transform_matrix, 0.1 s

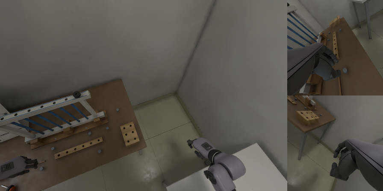R 287 -292 131, 0 0 -100, 94 35 0, 7, tips 16 31 108, 22 62 110, 5 44 74, -11 40 66, -27 38 59. L 293 602 91, 0 0 -100, -51 86 0, 24, tips 15 -27 124, 22 -66 125, 5 -66 125, -11 -40 66, -27 -38 59. Base. Head -6 60. Camera 226 -7 886, 50 -6 -87, -11 -99 0
right matrix: -0.347 0.938 0.003 0.287 0.938 0.347 -0.001 -0.292 -0.002 0.002 -1.000 0.131; gripper: 0.007; thumb: 0.016 0.031 0.108; index: 0.022 0.062 0.110; middle: 0.005 0.044 0.074; ring: -0.011 0.040 0.066; little: -0.027 0.038 0.059
left matrix: -0.861 -0.508 0.001 0.293 -0.508 0.861 -0.001 0.602 0.000 -0.001 -1.000 0.091; gripper: 0.024; thumb: 0.015 -0.027 0.124; index: 0.022 -0.066 0.125; middle: 0.005 -0.066 0.125; ring: -0.011 -0.040 0.066; little: -0.027 -0.038 0.059
base: 0.000 0.000 0.000
head: -0.111 1.046

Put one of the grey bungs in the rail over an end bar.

right matrix: -0.347 0.938 0.003 0.287 0.938 0.347 -0.001 -0.292 -0.003 0.003 -1.000 0.111; index: 0.022 0.061 0.110
left matrix: -0.861 -0.508 0.001 0.293 -0.508 0.861 0.000 0.602 -0.001 -0.001 -1.000 0.071; ring: -0.012 -0.040 0.065
